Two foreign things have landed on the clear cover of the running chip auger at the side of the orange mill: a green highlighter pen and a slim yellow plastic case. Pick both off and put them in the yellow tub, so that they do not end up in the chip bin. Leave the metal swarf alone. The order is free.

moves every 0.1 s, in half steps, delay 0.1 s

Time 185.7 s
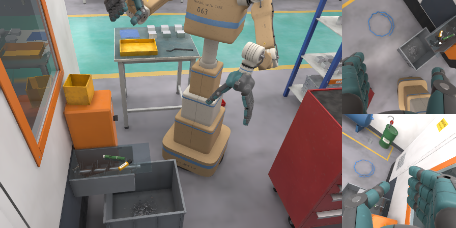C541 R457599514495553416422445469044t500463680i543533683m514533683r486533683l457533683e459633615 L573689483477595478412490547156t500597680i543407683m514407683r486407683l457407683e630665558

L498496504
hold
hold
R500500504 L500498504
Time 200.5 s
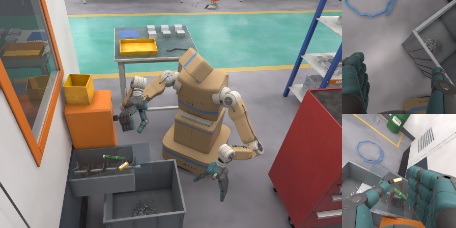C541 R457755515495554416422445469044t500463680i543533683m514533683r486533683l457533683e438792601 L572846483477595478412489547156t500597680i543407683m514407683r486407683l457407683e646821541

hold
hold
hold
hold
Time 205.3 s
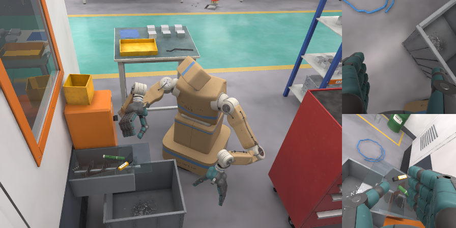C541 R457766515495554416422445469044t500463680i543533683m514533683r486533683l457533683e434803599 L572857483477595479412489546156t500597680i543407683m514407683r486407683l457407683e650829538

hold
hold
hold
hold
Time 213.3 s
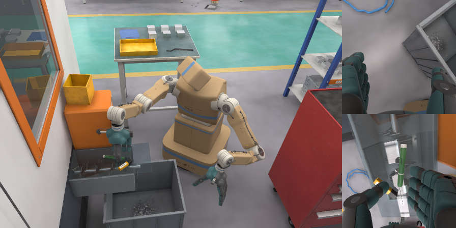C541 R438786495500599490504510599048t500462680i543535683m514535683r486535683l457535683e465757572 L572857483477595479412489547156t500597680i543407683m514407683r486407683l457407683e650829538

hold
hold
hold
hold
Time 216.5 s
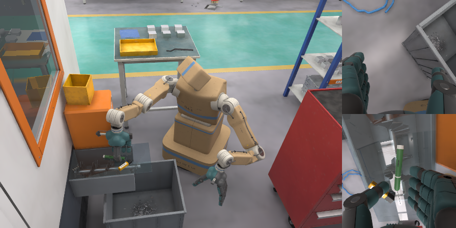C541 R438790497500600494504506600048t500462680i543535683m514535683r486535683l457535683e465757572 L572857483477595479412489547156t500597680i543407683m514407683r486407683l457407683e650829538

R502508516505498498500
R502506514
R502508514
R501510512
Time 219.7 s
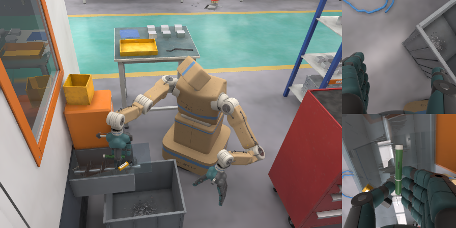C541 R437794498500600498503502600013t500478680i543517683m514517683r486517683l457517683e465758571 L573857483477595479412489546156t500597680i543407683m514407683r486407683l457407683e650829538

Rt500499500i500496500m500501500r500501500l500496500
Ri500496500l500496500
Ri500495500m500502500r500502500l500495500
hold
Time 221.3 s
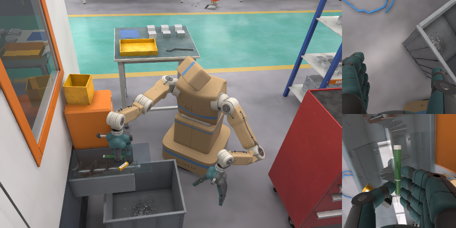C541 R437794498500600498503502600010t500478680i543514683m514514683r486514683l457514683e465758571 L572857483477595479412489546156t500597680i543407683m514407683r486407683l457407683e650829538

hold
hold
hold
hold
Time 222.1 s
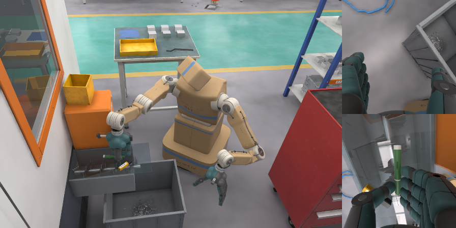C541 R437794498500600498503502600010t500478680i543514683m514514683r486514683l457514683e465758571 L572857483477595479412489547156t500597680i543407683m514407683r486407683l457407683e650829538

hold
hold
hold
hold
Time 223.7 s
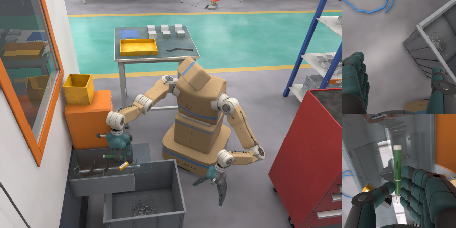C541 R437794498500600498503502600010t500478680i543514683m514514683r486514683l457514683e465758571 L573857483477595479412489547156t500597680i543407683m514407683r486407683l457407683e650829538

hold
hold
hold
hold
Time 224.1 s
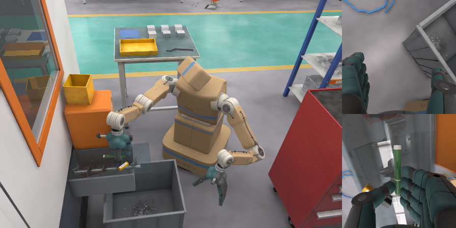C541 R437794498500600498503502600010t500478680i543514683m514514683r486514683l457514683e465758571 L572857483477595479412489547156t500597680i543407683m514407683r486407683l457407683e650829538

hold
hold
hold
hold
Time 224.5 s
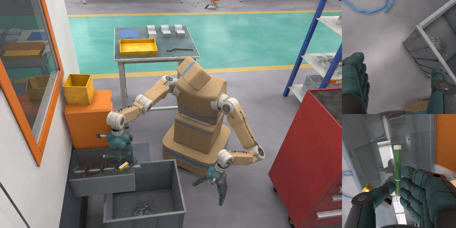C541 R437794498500600498503502600010t500478680i543514683m514514683r486514683l457514683e465758571 L572857483477595479412489547156t500597680i543407683m514407683r486407683l457407683e650829538

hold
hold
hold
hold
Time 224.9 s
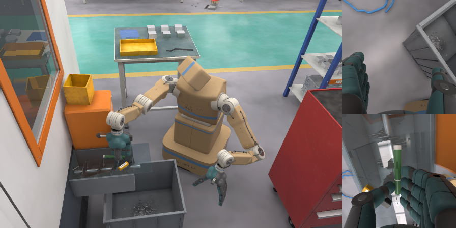C541 R437794498500600498503502600010t500478680i543514683m514514683r486514683l457514683e465758571 L572857483477595479412489547156t500597680i543407683m514407683r486407683l457407683e650829538

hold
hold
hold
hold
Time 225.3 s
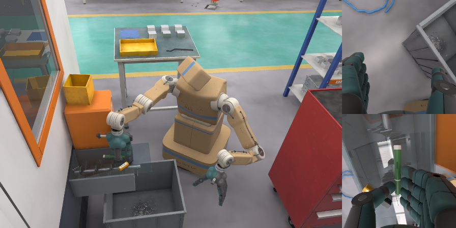C541 R437794498500600498503502600010t500478680i543514683m514514683r486514683l457514683e465758571 L572857483477595479412489547156t500597680i543407683m514407683r486407683l457407683e650829538

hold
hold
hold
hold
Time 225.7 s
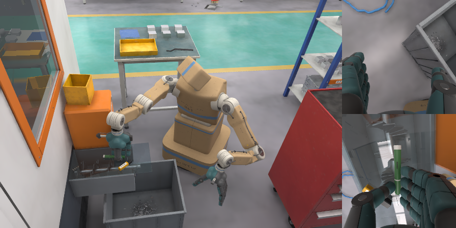C541 R437794498500600498503502600010t500478680i543514683m514514683r486514683l457514683e465758571 L572857483477595479412489546156t500597680i543407683m514407683r486407683l457407683e650829538

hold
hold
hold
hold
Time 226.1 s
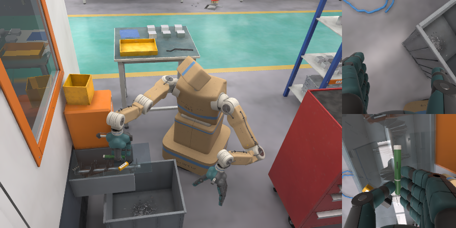C541 R437794498500600498503502600010t500478680i543514683m514514683r486514683l457514683e465758571 L572857483477595479412489547156t500597680i543407683m514407683r486407683l457407683e650829538

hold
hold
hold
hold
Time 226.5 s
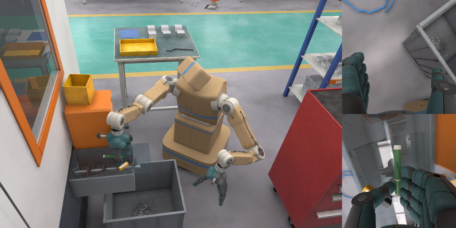C541 R437794498500600498503502600010t500478680i543514683m514514683r486514683l457514683e465758571 L572857483477595479412489546156t500597680i543407683m514407683r486407683l457407683e650829538

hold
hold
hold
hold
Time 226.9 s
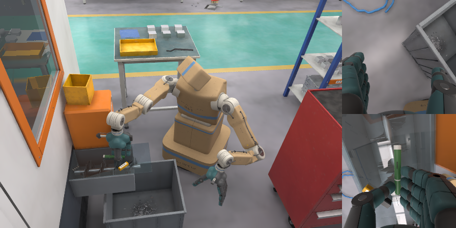C541 R437794498500600498503502600010t500478680i543514683m514514683r486514683l457514683e465758571 L572857483477595479412489547156t500597680i543407683m514407683r486407683l457407683e650829538

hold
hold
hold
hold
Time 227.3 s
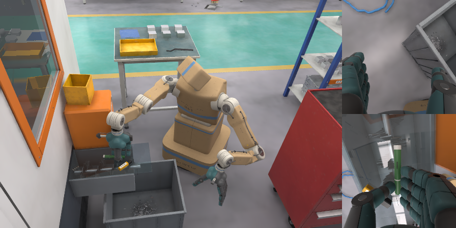C541 R437794498500600498503502600010t500478680i543514683m514514683r486514683l457514683e465758571 L572857483477595479412489546156t500597680i543407683m514407683r486407683l457407683e650829538

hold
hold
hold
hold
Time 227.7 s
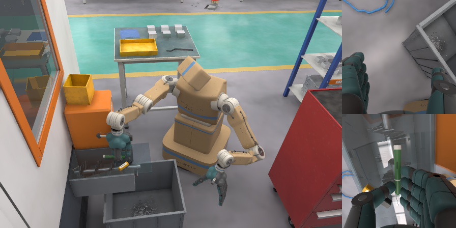C541 R437794498500600498503502600010t500478680i543514683m514514683r486514683l457514683e465758571 L572857483477595479412489547156t500597680i543407683m514407683r486407683l457407683e650829538

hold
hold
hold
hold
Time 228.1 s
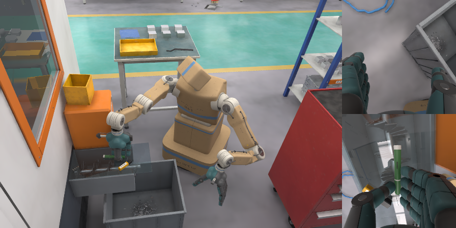C541 R437794498500600498503502600010t500478680i543514683m514514683r486514683l457514683e465758571 L572857483477595479412489547156t500597680i543407683m514407683r486407683l457407683e650829538

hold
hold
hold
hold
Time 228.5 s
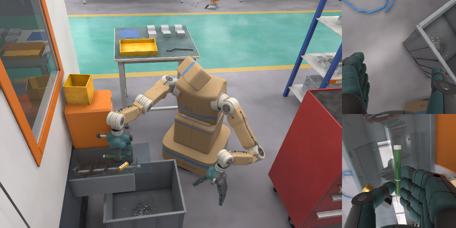C541 R437794498500600498503502600010t500478680i543514683m514514683r486514683l457514683e465758571 L572857483477595479412489547156t500597680i543407683m514407683r486407683l457407683e650829538

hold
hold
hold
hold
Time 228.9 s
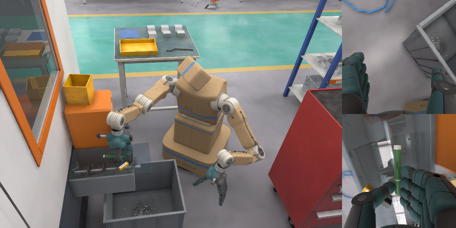C541 R437794498500600498503502600010t500478680i543514683m514514683r486514683l457514683e465758571 L572857483477595479412489547156t500597680i543407683m514407683r486407683l457407683e650829538

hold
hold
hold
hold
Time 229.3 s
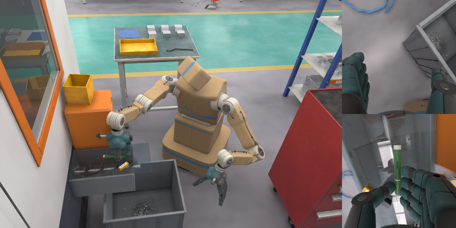C541 R437794498500600498503502600010t500478680i543514683m514514683r486514683l457514683e465758571 L572857483477595479412489547156t500597680i543407683m514407683r486407683l457407683e650829538

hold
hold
Rt500506498i500496499m500496499r500496499
hold
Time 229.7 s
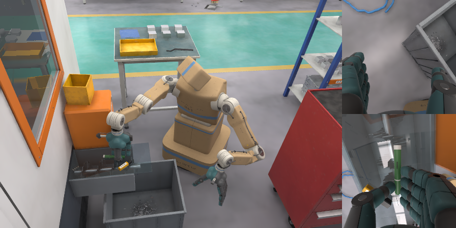C541 R437794498500600498503502600010t500478680i543514683m514514683r486514683l457514683e465758571 L572857483477595479412489547156t500597680i543407683m514407683r486407683l457407683e650829538

hold
hold
hold
hold
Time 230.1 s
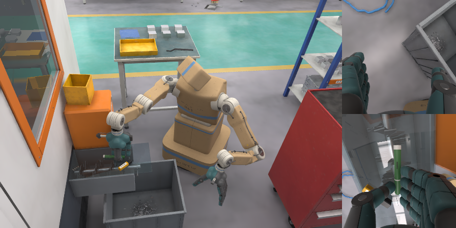C541 R437794498500600498503502600010t500478680i543514683m514514683r486514683l457514683e465758571 L572857483477595479412489547156t500597680i543407683m514407683r486407683l457407683e650829538

hold
hold
hold
hold
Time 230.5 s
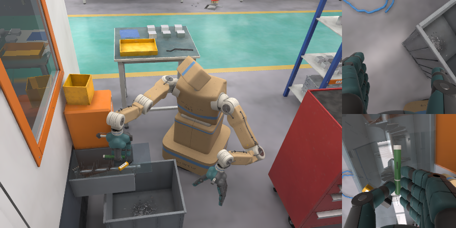C541 R437794498500600498503502600010t500478680i543514683m514514683r486514683l457514683e465758571 L573857483477595479412489546156t500597680i543407683m514407683r486407683l457407683e650829538

hold
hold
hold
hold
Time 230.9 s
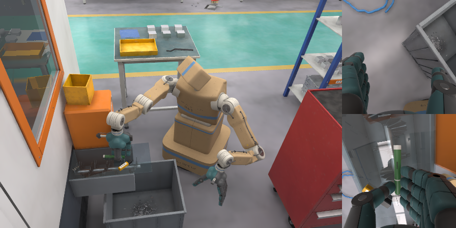C541 R437794498500600498503502600010t500478680i543514683m514514683r486514683l457514683e465758571 L572857483477595479412489547156t500597680i543407683m514407683r486407683l457407683e650829538

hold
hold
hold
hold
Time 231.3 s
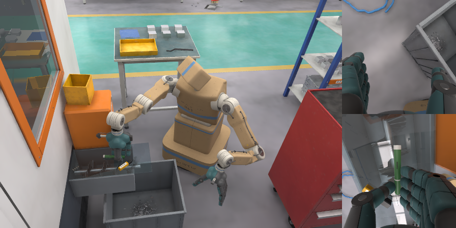C541 R437794498500600498503502600010t500478680i543514683m514514683r486514683l457514683e465758571 L572857483477595479412489547156t500597680i543407683m514407683r486407683l457407683e650829538

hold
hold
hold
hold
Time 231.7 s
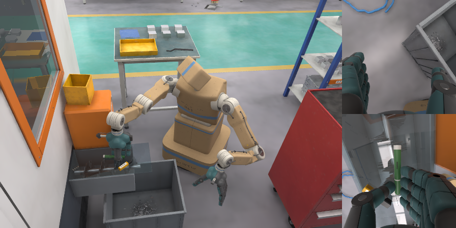C541 R437794498500600498503502600010t500478680i543514683m514514683r486514683l457514683e465758571 L572857483477595479412489546156t500597680i543407683m514407683r486407683l457407683e650829538

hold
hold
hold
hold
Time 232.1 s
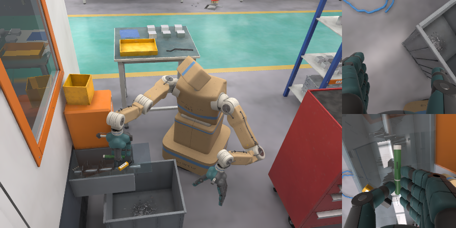C541 R437794498500600498503502600010t500478680i543514683m514514683r486514683l457514683e465758571 L572857483477595479412489547156t500597680i543407683m514407683r486407683l457407683e650829538

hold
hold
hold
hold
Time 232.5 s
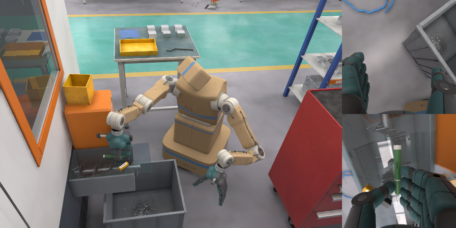C541 R437794498500600498503502600010t500478680i543514683m514514683r486514683l457514683e465758571 L572857483477595479412489547156t500597680i543407683m514407683r486407683l457407683e650829538

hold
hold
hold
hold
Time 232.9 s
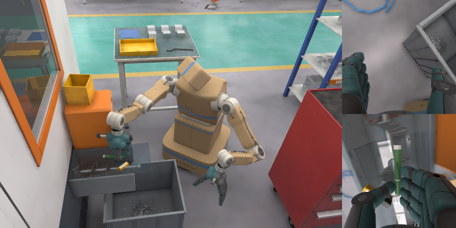C541 R437794498500600498503502600010t500478680i543514683m514514683r486514683l457514683e465758571 L573857483477595479412489546156t500597680i543407683m514407683r486407683l457407683e650829538

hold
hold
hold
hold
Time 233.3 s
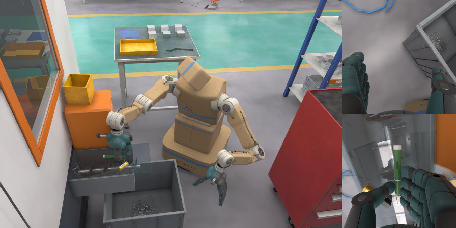C541 R437794498500600498503502600010t500478680i543514683m514514683r486514683l457514683e465758571 L573857483477595479412489546156t500597680i543407683m514407683r486407683l457407683e650829538

R502498505497496501500
R503490503497492503500
R502480501496488509500
R503472499496482514500i500497499l500497499
